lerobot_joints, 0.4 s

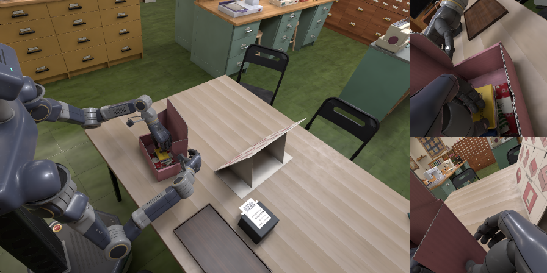R joints 36 32 -39 84 71 -58 23, 584 -85 121, 2 90 -43, 100 -2 0, 37, tips 15 22 124, 21 72 125, 4 74 125, -12 73 122, -28 75 109. L joints 23 48 -50 85 60 -84 -35, 511 40 66, 1 0 -100, -32 95 0, 16, tips 15 -32 124, 21 -63 125, 4 -62 125, -12 -63 122, -28 -65 109. Torso joints 467. Base. Camera 197 -702 992, 43 55 -71, 85 -52 11
{"right_j1.pos": 36.2, "right_j2.pos": 31.6, "right_j3.pos": -38.7, "right_j4.pos": 84.0, "right_j5.pos": 71.0, "right_j6.pos": -58.0, "right_j7.pos": 22.7, "right_grip.pos": 38, "right_thumb_x.pos": 15.1, "right_thumb_y.pos": 21.7, "right_thumb_z.pos": 123.6, "right_index_x.pos": 21.1, "right_index_y.pos": 72.2, "right_index_z.pos": 124.9, "right_middle_x.pos": 3.6, "right_middle_y.pos": 74.3, "right_middle_z.pos": 124.7, "right_ring_x.pos": -12.3, "right_ring_y.pos": 73.1, "right_ring_z.pos": 122.0, "right_little_x.pos": -27.6, "right_little_y.pos": 75.0, "right_little_z.pos": 109.5, "left_j1.pos": 23.3, "left_j2.pos": 47.7, "left_j3.pos": -49.6, "left_j4.pos": 84.6, "left_j5.pos": 59.9, "left_j6.pos": -83.9, "left_j7.pos": -34.7, "left_grip.pos": 16, "left_thumb_x.pos": 14.9, "left_thumb_y.pos": -31.8, "left_thumb_z.pos": 123.9, "left_index_x.pos": 21.4, "left_index_y.pos": -62.7, "left_index_z.pos": 124.9, "left_middle_x.pos": 4.3, "left_middle_y.pos": -62.1, "left_middle_z.pos": 124.9, "left_ring_x.pos": -12.3, "left_ring_y.pos": -63.2, "left_ring_z.pos": 121.6, "left_little_x.pos": -27.6, "left_little_y.pos": -64.8, "left_little_z.pos": 109.2, "t1.pos": 466.5, "forward.pos": 0.0, "left.pos": 0.0, "turn_left.pos": 0.0}

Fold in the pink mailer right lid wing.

{"right_j1.pos": 33.9, "right_j2.pos": 31.9, "right_j3.pos": -39.1, "right_j4.pos": 83.7, "right_j5.pos": 69.4, "right_j6.pos": -55.8, "right_j7.pos": 24.6, "right_grip.pos": 14, "right_thumb_x.pos": 16.3, "right_thumb_y.pos": 35.6, "right_thumb_z.pos": 121.3, "right_index_x.pos": 21.1, "right_index_y.pos": 63.0, "right_index_z.pos": 123.5, "right_middle_x.pos": 3.8, "right_middle_y.pos": 67.6, "right_middle_z.pos": 123.6, "right_ring_x.pos": -12.3, "right_ring_y.pos": 66.4, "right_ring_z.pos": 121.9, "right_little_x.pos": -27.6, "right_little_y.pos": 68.4, "right_little_z.pos": 109.5, "left_j1.pos": 23.5, "left_j2.pos": 47.0, "left_j3.pos": -49.8, "left_j4.pos": 84.2, "left_j5.pos": 59.8, "left_j6.pos": -83.5, "left_j7.pos": -35.3, "left_grip.pos": 8, "left_thumb_x.pos": 15.4, "left_thumb_y.pos": -37.2, "left_thumb_z.pos": 122.4, "left_index_x.pos": 20.9, "left_index_y.pos": -61.0, "left_index_z.pos": 124.6, "left_middle_x.pos": 4.3, "left_middle_y.pos": -61.1, "left_middle_z.pos": 124.9, "left_ring_x.pos": -12.4, "left_ring_y.pos": -63.4, "left_ring_z.pos": 121.6, "left_little_x.pos": -27.8, "left_little_y.pos": -65.3, "left_little_z.pos": 109.2, "t1.pos": 466.1, "forward.pos": 0.1, "left.pos": -0.1, "turn_left.pos": 0.0}
